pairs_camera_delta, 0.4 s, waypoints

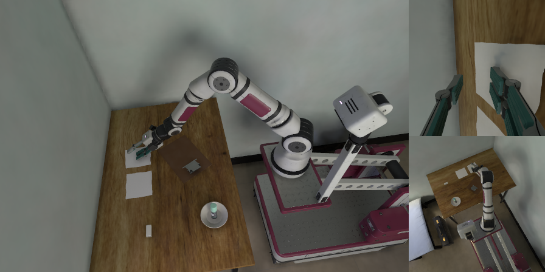R -326 79 1248, -77 50 40, 62 42 66, 43. Camera 1778, -6 -64 -77

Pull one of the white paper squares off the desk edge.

position x=-8 y=-38 z=+36 rotation rx=+0.0 ry=+0.2 rz=+0.0 grip=-1
